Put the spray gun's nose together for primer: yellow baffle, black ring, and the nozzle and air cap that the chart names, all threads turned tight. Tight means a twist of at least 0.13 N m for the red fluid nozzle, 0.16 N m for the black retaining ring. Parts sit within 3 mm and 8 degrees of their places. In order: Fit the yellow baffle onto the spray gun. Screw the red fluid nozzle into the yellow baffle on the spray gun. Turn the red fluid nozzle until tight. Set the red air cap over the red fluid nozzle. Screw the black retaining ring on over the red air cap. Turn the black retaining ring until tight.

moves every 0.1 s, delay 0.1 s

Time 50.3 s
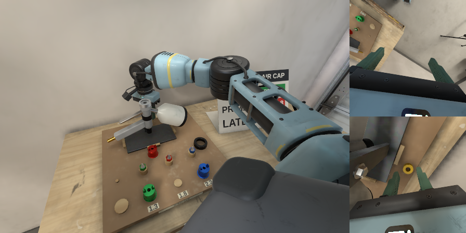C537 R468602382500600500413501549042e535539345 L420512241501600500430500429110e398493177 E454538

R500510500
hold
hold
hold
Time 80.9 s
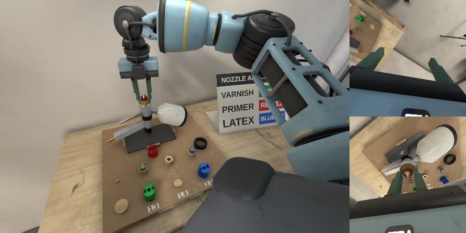C537 R471561357500600500592500540028e547514342 L420511241501600500430500429110e398493177 E454538

R500500500500453500500
R500500500500453500500e499502501
R500500500500452500500
R499500500500452500500
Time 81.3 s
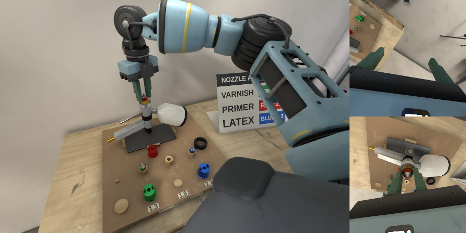C537 R472561357500600500550500587028e547516342 L420511241501600500430500429110e398493177 E454538

R500500500500455500500
R500500500500463500500
R500500500500474500500
R500500500500487500500
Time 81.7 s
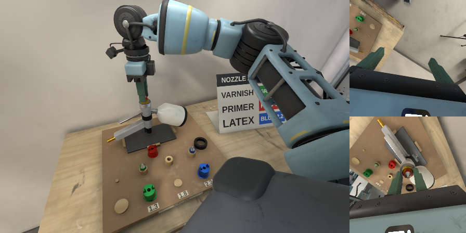C537 R471561357500600500496500600028e547518343 L420511241501600500430500429110e398493177 E454538

hold
hold
R500501500500500500481
hold
R500500500
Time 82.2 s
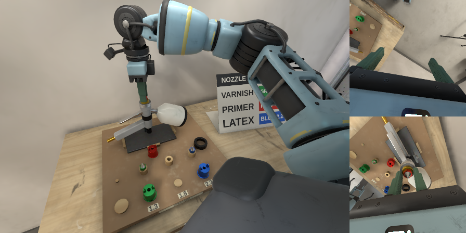C537 R471561357500600501492499600020e547518343 L420511241501600500430500429110e398493177 E454538

hold
R500500500499507500500
R500500500499526500500e499494498
R500500500500543500500
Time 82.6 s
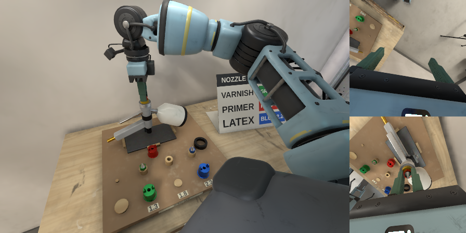C537 R471561357500600500502500600018e547517343 L420511241501600500430500429110e398493177 E454538

R500500500500549500500
R500500500500550500500
R500500499500551500500
R500500499500551500500e500493498
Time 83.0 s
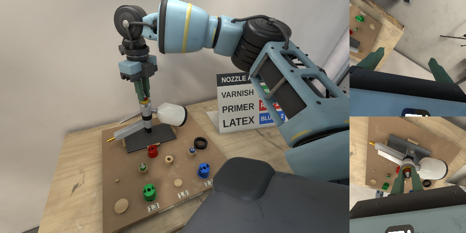C537 R472561357500600500570500572018e547516342 L420511241501600500430500429110e398493177 E454538

R500500499500550500500
R500500499500550500500
R500500499500551500500
R500500499500551500500e499492497
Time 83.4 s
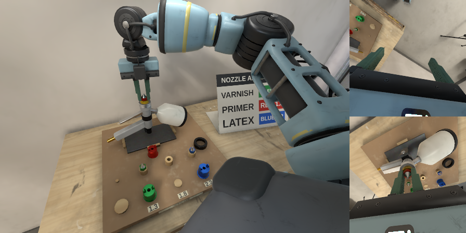C537 R471561357500600500600500502018e547514341 L420512241501600500430500429110e398493177 E454538

R499500499500551500500
R499500499500548500500
R499500499500541500500
R499500499500533500500
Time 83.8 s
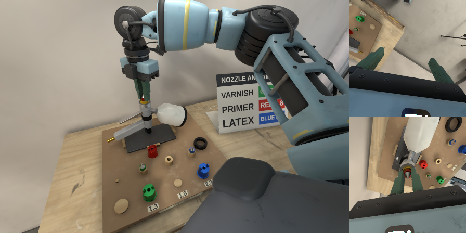C537 R471561357500600500575500434018e547511340 L420512241501600500430500429110e398493177 E454538

R499500499500525500500
R499500499500519500500e500494497
R499500499500514500500
R499500499500509500500
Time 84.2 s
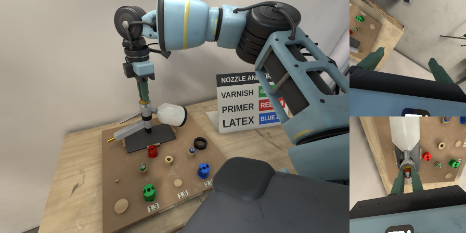C537 R472561357500600500547500412018e547509339 L420511241501600500430500429110e398493177 E454538

hold
R499500500500502500500
R499500500500501500500
hold
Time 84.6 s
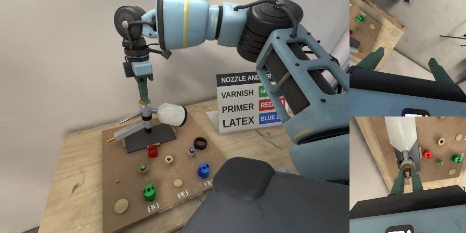C537 R472561357500600500542500409018e547509339 L420511241501600500430500429110e398493177 E454538

R499500499500500500513
hold
hold
hold
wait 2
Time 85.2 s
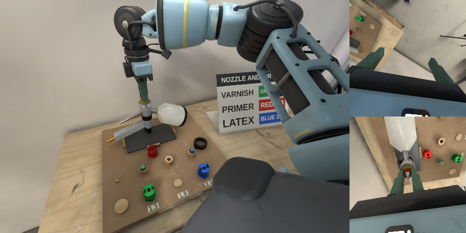C537 R471561357500600500542500409031e547509339 L420511241501600500430500429110e398493177 E454538

hold
hold
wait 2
R501488500502500496503
R503477497503499493508
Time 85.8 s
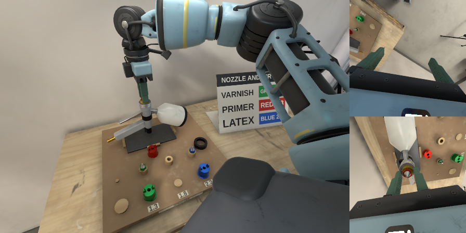C537 R472559357502600501542500409034e546508339 L420511241501600500430500429110e398493177 E454538

R505472488505493493500
R508476478506485492506
R509494469506477492500
R510514465505471493504e507504503
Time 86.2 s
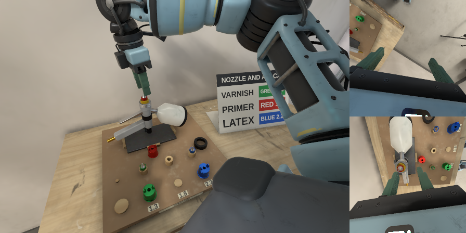C537 R475551348512599511560502420045e545502336 L420511241501600500430500429110e398493177 E454538

R508532469504467494500e508515509
R506543476503466496500e506518510
R503549483501466498500e506519510
R501551489500466499500e507521510
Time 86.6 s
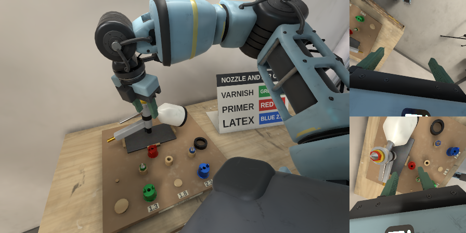C537 R478568337509597523592500461049e548509340 L420512241501600500430500429110e398493177 E454538

R500551495500469500500
R499548498499474500500
R499536499499484500500
R500524500500494500500
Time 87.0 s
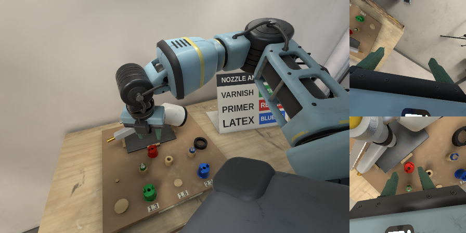C537 R477588335501597524600500498049e550519343 L420511241501600500430500429110e398493177 E454538

R500512500
R500504500
hold
hold
R500509500
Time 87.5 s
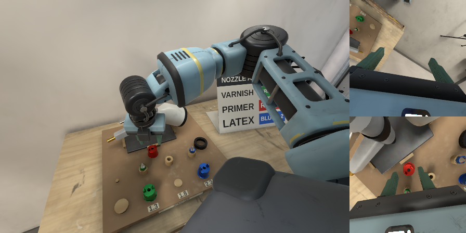C537 R477592335501597524600500499049e549520344 L420511241501600500430500429110e398493177 E454538

R500519499
R501524499e496507502
R500523500
R500519500
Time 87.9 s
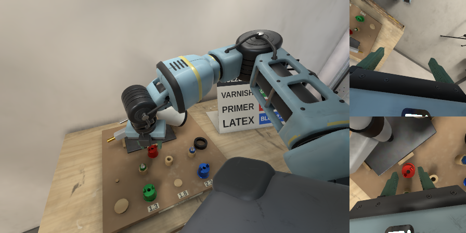C537 R478600335501597524600500499049e547524345 L420512241501600500430500429110e398493177 E454538

R500514500
R500507501
hold
hold
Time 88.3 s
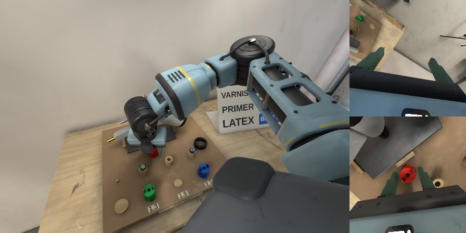C537 R477605335501597524600500499049e547526345 L420512241501600500430500429110e398493177 E454538

R501500499500500500460
R500500500500500500460
R500500500500500500460
R500500500500500500490
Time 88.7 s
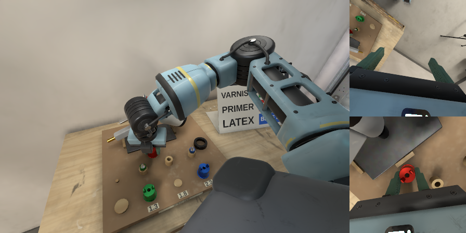C537 R477605335501597524600500499033e547526345 L420512241501600500430500429110e398493177 E454538

R500498500500500500490
R500488500500500500490
R500476500
R500462501500501500500e508482496
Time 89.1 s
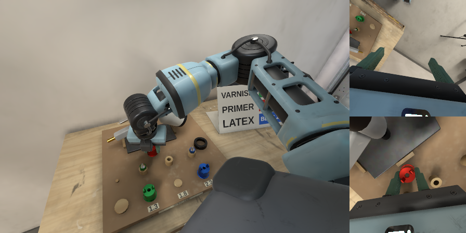C537 R478598335500597524600500499033e548524345 L420512241501600500430500429110e398493177 E454538

R499453502500502500500e508477494
R498449503500503500500e507477493
R498448505500503500500e505480493
R497448508500503500500e503486495
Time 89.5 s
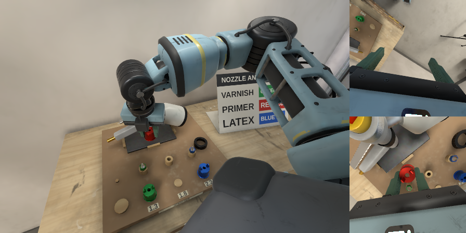C537 R477577337501597524600500495033e551514342 L420511241501600500430500429110e398493177 E454538

R497448511500504500500e500490496
R495450515500504499500
R493454520500503499500
R491462526500503500500
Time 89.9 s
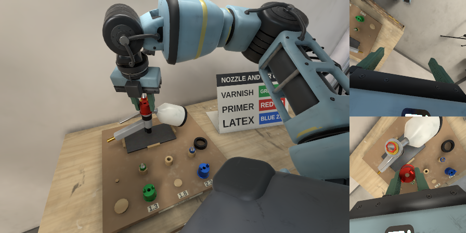C537 R475555343503597524599500490033e550509340 L420511241501600500430500429110e398493177 E454538

R490474529
R492490523501501500500
R495504514
R498506506
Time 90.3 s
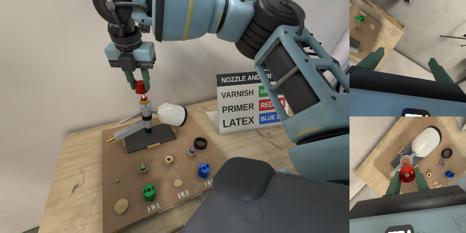C537 R471549353503597524599500488033e546508339 L420511241501600500430500429110e398493177 E454538

hold
hold
R501500506
R501501512
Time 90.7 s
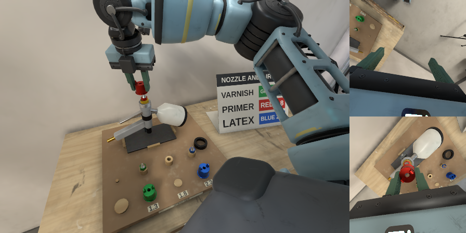C537 R471550355503597524599500488033e546508339 L420511241501600500430500429110e398493177 E454538

R501504510
R501506505
R500508502
R500510500
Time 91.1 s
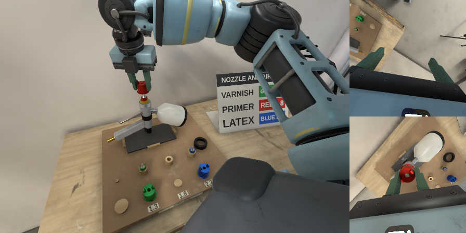C537 R472552357503597524599500488033e547510340 L420511241501600500430500429110e398493177 E454538

R500514500
R500515500
R500512500
R500507500
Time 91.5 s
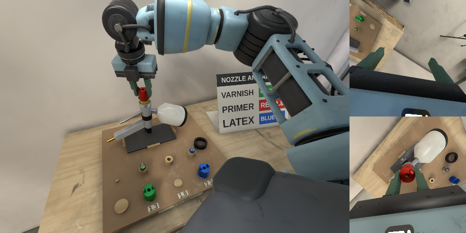C537 R472558357503597524599500488033e547512341 L420511241501600500430500429110e398493177 E454538

R500504500
R500503500
R500503500
hold
R500503500499500500500
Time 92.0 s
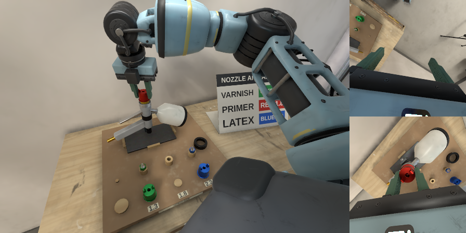C537 R471559358503597525599500488033e547513341 L420511241501600500430500429110e398493177 E454538

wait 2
R500501500
R500499500
hold
R501499499
R501500499
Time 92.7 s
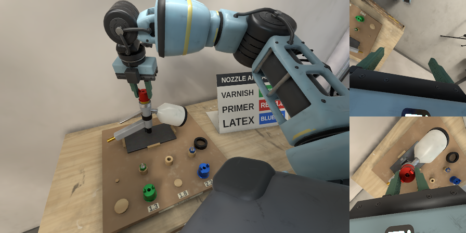C537 R472559357503597524599500488033e547513341 L420511241501600500430500429110e398493177 E454538

R500501500
R500502500e500497499
R500503500
hold
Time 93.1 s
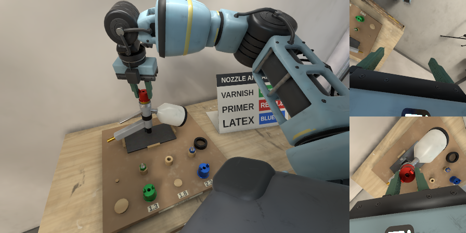C537 R472559357503597524599500488033e548512341 L420512241501600500430500429110e398493177 E454538

hold
R500501500
R500499500
hold
R499499500
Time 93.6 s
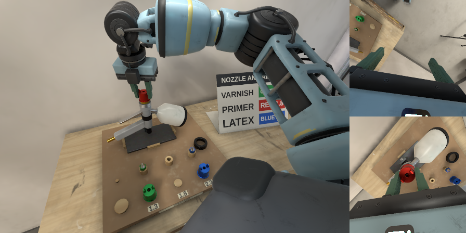C537 R472559357503597524599500488033e547512341 L420512241501600500430500429110e398493177 E454538

R499500500
R500502500
R500503500
hold
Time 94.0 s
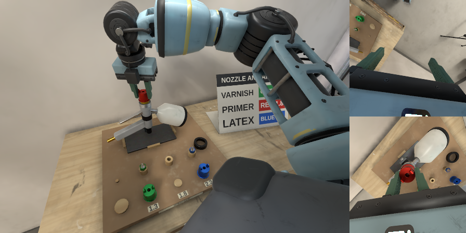C537 R472559357503597524599500488033e547512341 L420512241501600500430500429110e398493177 E454538

R500501500
hold
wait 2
R500502501
R500504500
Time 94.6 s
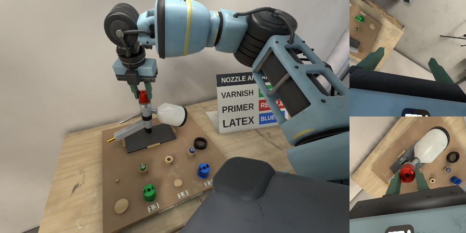C537 R471560357503597524599500488033e547513341 L420512241501600500430500429110e398493177 E454538

R500504500
R500502500500500500513
hold
R500500500
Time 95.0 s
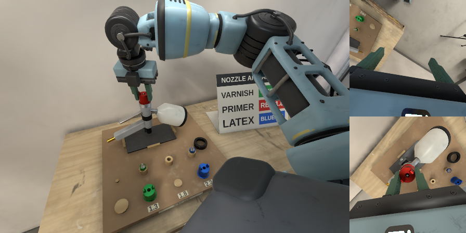C537 R472561357503597524599500488045e547513341 L420512241501600500430500429110e398493177 E454538

hold
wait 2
R500490499498498500503
R501479498495494500507
R505471497493482497500
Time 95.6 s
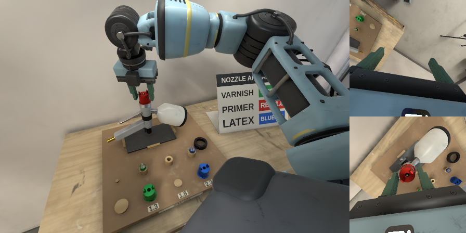C537 R472558357502598522600500490053e548512341 L420512241501600500430500429110e398493177 E454538

R512470497493469495503
R520481495493462495500
R528496493493458495504
R531509493493455496500e531512504
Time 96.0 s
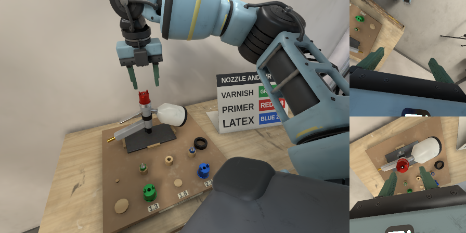C537 R478548355501599512592494538060e555513341 L420512241501600500430500429110e398493177 E454538

R531516494493453497504e532514503
R529520493493452498500
R528523493494453499500
R529526494496455499500
